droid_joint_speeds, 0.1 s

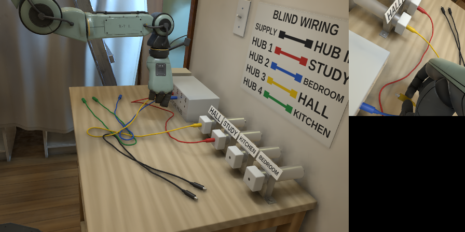R joints -5 23 71 -6 -94 103, 638 52 903, 9 50 -86, -12 -85 -51, 0, tips 22 45 127, 25 67 130, 8 54 75, -14 51 67. Torso joints 827. Base. Camera 314 -866 1315, 35 83 -44, 94 -34 11

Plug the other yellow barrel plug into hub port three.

[0.01, 0.42, -0.84, 0.02, 0.27, -0.13, 1.00, 0.000, 0.000, 0.000, 0.000, 0.000, 0.000, 0.000, 0.000, 0.000, 0.000, 0.000, 0.000, 0.000, 0.000, 0.000, 0.00]
